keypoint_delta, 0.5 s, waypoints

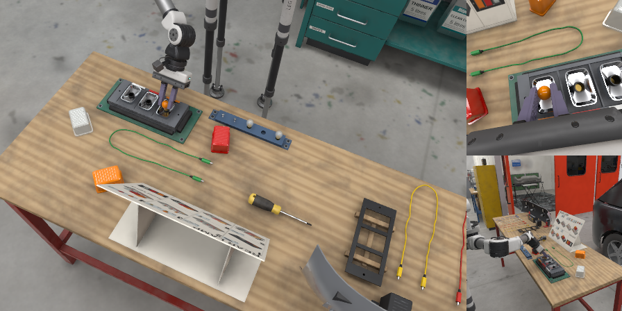R -137 1029 802, -23 82 -52, -92 0 40, 22. Base. Camera 1106, 7 86 51, 100 -8 0

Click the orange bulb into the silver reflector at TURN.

R499518497480500509520499492
